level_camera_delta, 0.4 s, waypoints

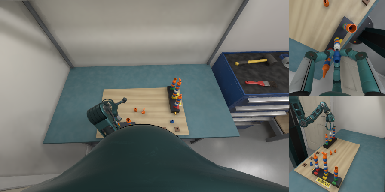R -177 660 249, 0 100 0, 5 0 -100, 18, tips 0 -17 150, 15 9 150, -15 9 150. Base. Camera 867, 0 86 51, 100 0 0

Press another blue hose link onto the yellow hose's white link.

R500532499500500500501t500527483i466480472m534481472 B500500500
